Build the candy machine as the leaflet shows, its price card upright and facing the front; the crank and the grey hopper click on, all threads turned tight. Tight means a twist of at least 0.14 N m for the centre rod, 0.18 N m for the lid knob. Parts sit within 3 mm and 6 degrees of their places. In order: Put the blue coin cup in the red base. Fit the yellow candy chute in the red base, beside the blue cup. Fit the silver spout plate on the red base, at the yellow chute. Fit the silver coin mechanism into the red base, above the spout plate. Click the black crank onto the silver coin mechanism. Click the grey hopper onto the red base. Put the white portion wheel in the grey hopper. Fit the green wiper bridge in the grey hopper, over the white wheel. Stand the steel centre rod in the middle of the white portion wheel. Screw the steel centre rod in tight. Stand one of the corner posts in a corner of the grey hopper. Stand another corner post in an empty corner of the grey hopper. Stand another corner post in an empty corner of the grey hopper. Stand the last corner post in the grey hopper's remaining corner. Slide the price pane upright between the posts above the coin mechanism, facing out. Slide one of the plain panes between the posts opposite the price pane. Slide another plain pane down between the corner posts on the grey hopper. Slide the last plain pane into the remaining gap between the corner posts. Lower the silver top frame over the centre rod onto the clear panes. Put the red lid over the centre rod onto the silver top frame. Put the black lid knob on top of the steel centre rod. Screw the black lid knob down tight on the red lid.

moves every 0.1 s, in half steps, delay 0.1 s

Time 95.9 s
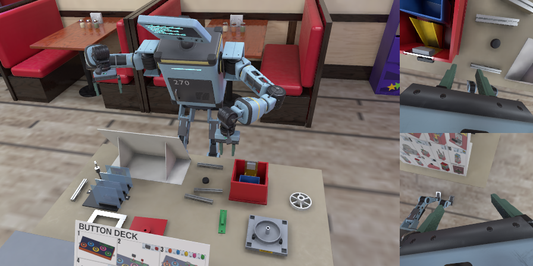C535 R372684604504598482402500480110e334664674 L523732530500600500403500523045e584683577

B517521500
B519525501
B522528501
B524530500
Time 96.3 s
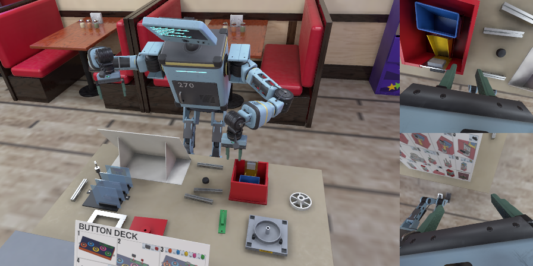C535 R381684593504598482402500479110e344664662 L532732518500600500403500523045e593683565

B526533500
B527535501
B529536501
B530538500
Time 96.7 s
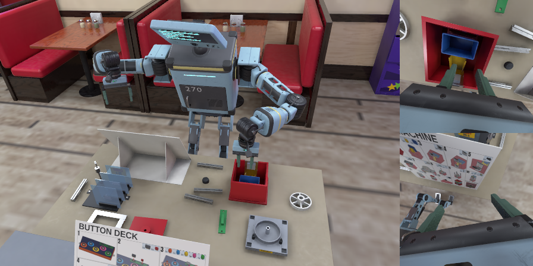C535 R391684580504598483402500479110e353664651 L543732506500600500403500522045e602683555

B530538500
B530538501
B530537501
B529536500
